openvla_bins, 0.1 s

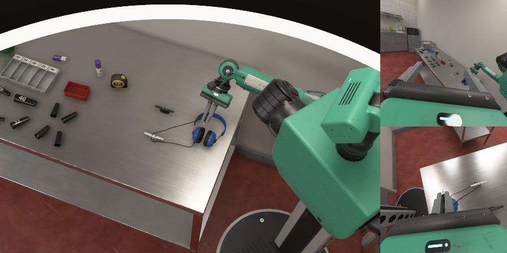R 62 -32 1817, -39 86 32, -87 -46 19, 7. L -13 356 1087, -51 -68 53, 86 -44 26, 110. Camera 1750, 3 -50 -86

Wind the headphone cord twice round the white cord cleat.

138 145 133 129 123 114 0 128 128 128 128 128 128 255
